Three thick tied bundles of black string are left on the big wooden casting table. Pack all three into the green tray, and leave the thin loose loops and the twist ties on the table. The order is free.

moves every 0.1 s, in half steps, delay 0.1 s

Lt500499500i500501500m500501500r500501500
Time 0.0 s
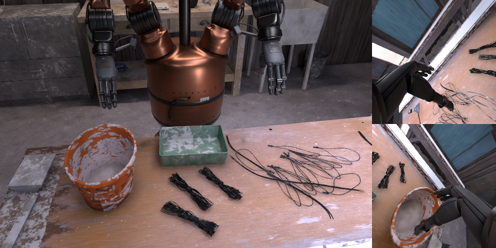C534 R451604446501600501513501401081t513490603i518589604m503590605r489590602e438514533 L562594441500600500486500599081t513510603i518411604m503411605r489410602e568516536

L494510498500504500500t500489501i500512501m500512500r500512500
L487528494498508499500i500514501
L478550489498514499500t500487501i500512501m500512500r500512500
L466568484498522496500t500495500i500504500m500505500r500505500
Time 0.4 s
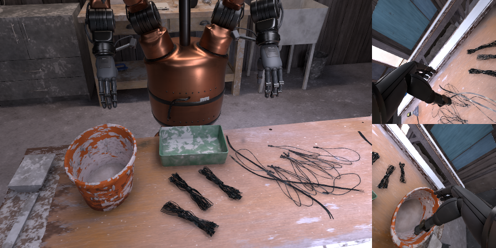C534 R451605446501600501513501401081t513490603i518589604m503590605r489590602e438514532 L559600440500600499493501600063t513499605i518424606m503422605r489422602e568519533

L463576482498528496500t500499500i500499500m500501500r500504500
L463576482498532496500t500489500i500506500m500503500
L466576481497534495500t500499500i500499500m500501500
L466574484495532496500t500488500i500506500m500504500r500501500
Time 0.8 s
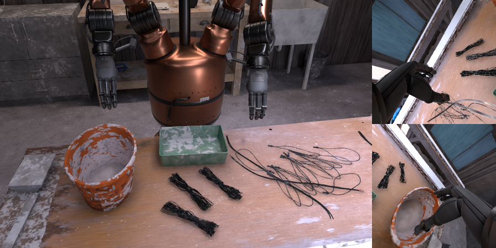C534 R451605446501600501513501401081t513490603i518589604m503590605r489590602e438514532 L551616436504600498516502599053t513492605i518428606m503426605r490426602e567527523

L466572484495532496500t500503500i500499500m500501500
L466568484498532496500
L468568485498532496500
L469572484495532496500
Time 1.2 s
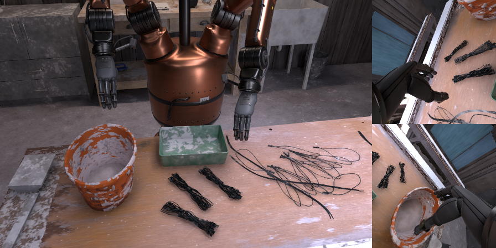C534 R451605446501600501513501401081t513490603i518589604m503590605r489590602e438514532 L544632432507600494540502592054t513494605i518427606m503427605r490426602e570540514

L465574483495532496500
L463578482498532496500
L463580482498530496500
L465580483497528497500
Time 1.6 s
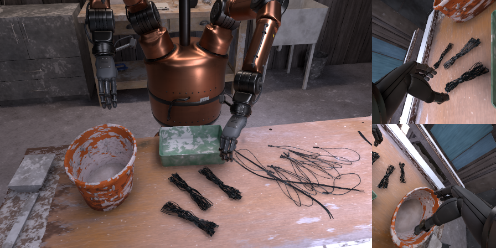C534 R451605446501600501513501401081t513490603i518589604m503590605r489590602e438514532 L536649428508599491560502580055t513494605i518427606m503427605r490426602e574560507

L468570485497520497500
L476552488498510499500
L484530491
L494512498
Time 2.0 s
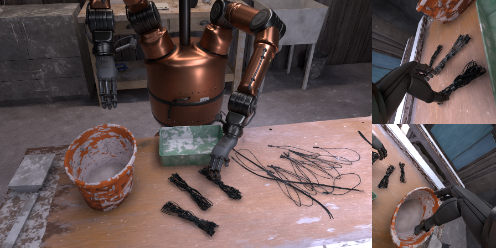C534 R451605446501600501513501401081t513490603i518589604m503590605r489590602e438514532 L530662425508599489568502573055t513494605i518427606m503427605r490426602e573574504

hold
hold
hold
hold
L500520500t500497500i500503500m500505500r500505500
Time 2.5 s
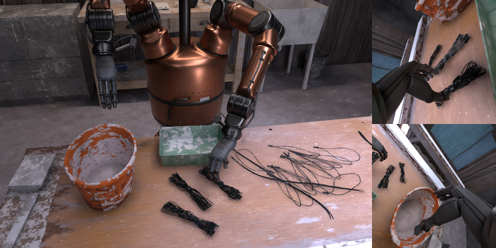C534 R451605446501600501513501401081t513490603i518589604m503590605r489590602e438514532 L530662425508599489568502573055t513494605i518427606m503427605r490426602e573574504

L501542498500502500500
L501554498t500497500m500505500r500505500
L501554498t500497500i500503500m500505500r500505500
L501546498t500497500i500504500m500505500r500505500
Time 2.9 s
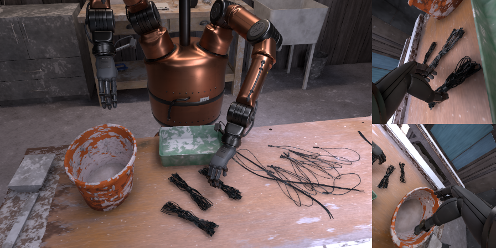C534 R451605446501600501513501401081t513490603i518589604m503590605r489590602e438514532 L530672424508599489569502573048t513491605i518430606m504432605r490432602e572584503

L501536498t500496500m500505500r500505500
L500518500t500496500i500505500m500505500r500505500
R500500500 L500516503500502500500t499496500i500506500m500505500r500505500
Lt500495500i500506500m500505500r500505500
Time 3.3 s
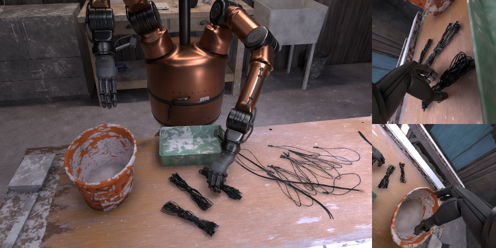C534 R451604446501600501513500401081t513490603i518589604m503590605r489590602e438514532 L530675424508599489569502573042t513492605i518435606m504439605r490438602e571588503

Lt500495500i500507500m500505500r500505500
Li500507500m500505500r500505500
Li500508499m500505500r500505500
Li500509499m500505500r500505500
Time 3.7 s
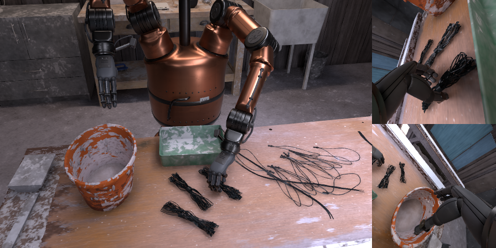C534 R451604446501600501513501401081t513490603i518589604m503590605r489590602e438514533 L530675423508599488569503572039t512492605i517437606m504445605r490444602e571588503

L505514504t500493500i500509499m500505500r500505500
L503508503t500493500i500506500m500505500r500505500
L503504503t500493500i500506500m500506500r500505500
Lt500493500i500507500m500506500r500505500
